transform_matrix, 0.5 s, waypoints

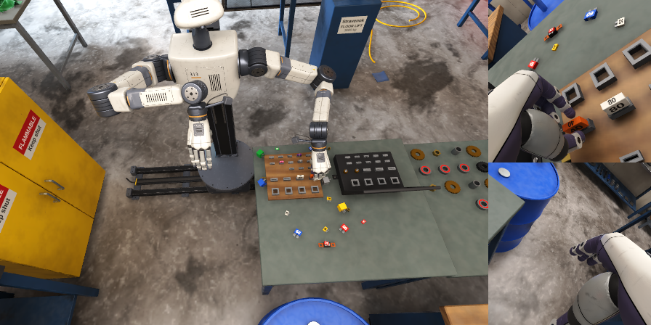R 521 19 1220, 0 0 -100, 100 0 0, 96, tips 15 -12 123, 21 106 124, 4 106 125, -13 107 122, -28 104 102. L 487 455 925, 5 1 -100, -100 -5 -5, 9, tips 15 -30 125, 15 -64 126, 6 -43 75, -10 -40 66, -21 -39 59. Base. Camera 1036 154 2019, -50 -1 -86, 5 100 -4
right matrix: 0.001 1.000 0.000 0.521 1.000 -0.001 0.000 0.019 0.000 0.000 -1.000 1.220; gripper: 0.096; thumb: 0.015 -0.012 0.123; index: 0.021 0.106 0.124; middle: 0.004 0.106 0.125; ring: -0.013 0.107 0.122; little: -0.028 0.104 0.102
left matrix: 0.051 -0.997 0.054 0.487 -0.999 -0.050 0.013 0.455 -0.010 -0.055 -0.998 0.925; gripper: 0.009; thumb: 0.015 -0.030 0.125; index: 0.015 -0.064 0.126; middle: 0.006 -0.043 0.075; ring: -0.010 -0.040 0.066; little: -0.021 -0.039 0.059
base: 0.000 0.000 0.000

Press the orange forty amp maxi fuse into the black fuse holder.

right matrix: 0.001 1.000 0.000 0.520 1.000 -0.001 0.000 0.019 0.000 0.000 -1.000 1.220
left matrix: 0.050 -0.997 0.055 0.487 -0.999 -0.050 0.014 0.455 -0.011 -0.055 -0.998 0.925; gripper: 0.000; thumb: 0.015 -0.038 0.125; index: 0.016 -0.056 0.126; little: -0.021 -0.039 0.060
base: 0.000 0.001 0.000
